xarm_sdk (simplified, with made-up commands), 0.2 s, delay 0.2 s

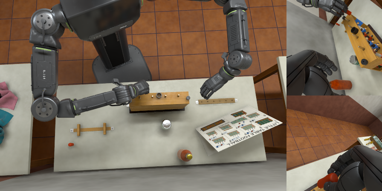R 351 37 917, -4 2 -100, -17 99 2, 14, tips 12 23 104, 18 49 105, 3 50 106, -11 43 102, -24 45 92. L 504 318 995, 34 0 -94, 1 100 0, 50, tips 13 -8 105, 18 -70 105, 3 -71 105, -11 -71 102, -23 -73 92. Base. Camera 597 -49 1946, -20 8 -98, 39 92 0
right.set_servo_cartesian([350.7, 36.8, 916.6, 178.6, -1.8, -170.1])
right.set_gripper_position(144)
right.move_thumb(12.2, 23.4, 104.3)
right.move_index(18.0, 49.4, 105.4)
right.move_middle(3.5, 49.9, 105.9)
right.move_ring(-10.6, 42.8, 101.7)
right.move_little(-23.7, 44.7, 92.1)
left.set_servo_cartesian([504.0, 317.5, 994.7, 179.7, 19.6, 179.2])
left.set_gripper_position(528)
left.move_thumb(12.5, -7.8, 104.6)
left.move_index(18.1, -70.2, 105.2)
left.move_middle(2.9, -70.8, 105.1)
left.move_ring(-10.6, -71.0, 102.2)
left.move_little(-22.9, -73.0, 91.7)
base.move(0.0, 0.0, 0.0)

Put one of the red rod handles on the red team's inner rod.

right.set_servo_cartesian([402.6, 81.3, 930.4, 179.9, -0.2, -170.1])
right.set_gripper_position(0)
right.move_thumb(12.8, 39.5, 99.3)
right.move_index(17.2, 41.2, 102.7)
right.move_middle(4.0, 43.0, 103.2)
right.move_little(-23.3, 45.2, 92.0)
left.set_servo_cartesian([504.1, 317.8, 994.5, 179.7, 19.6, 179.2])
left.set_gripper_position(529)
left.move_thumb(13.1, -7.9, 104.6)
left.move_index(18.1, -70.4, 105.3)
left.move_middle(3.0, -71.0, 105.1)
left.move_ring(-10.5, -71.2, 102.2)
left.move_little(-22.8, -73.0, 91.7)
base.move(0.0, 0.1, 0.0)
